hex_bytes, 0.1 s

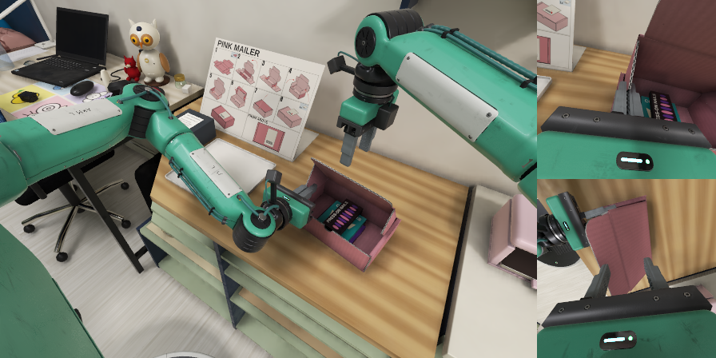R 178 336 425, 1 100 0, 72 -1 69, 56. L 110 483 467, 64 19 74, 76 -5 -65, 2. Base. Camera 575, 1 70 72, 100 -1 0

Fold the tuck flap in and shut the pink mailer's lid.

80C7F28088008008007D1800800800800800800FFF800800800
